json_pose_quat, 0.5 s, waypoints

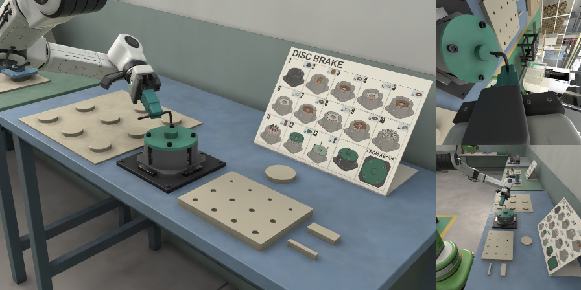R 615 122 153, -25 -84 -49, -11 -47 87, 5. Base. Camera -154 -807 641, 66 61 -43, 69 -73 3
{"arm": {"position": [0.615, 0.122, 0.153], "rotation": [0.500, 0.855, -0.113, -0.081], "gripper": 0.005}, "base": [0.000, 0.000, 0.000]}

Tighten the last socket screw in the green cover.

{"arm": {"position": [0.651, 0.153, 0.133], "rotation": [0.503, 0.862, -0.045, -0.040], "gripper": 0.000}}
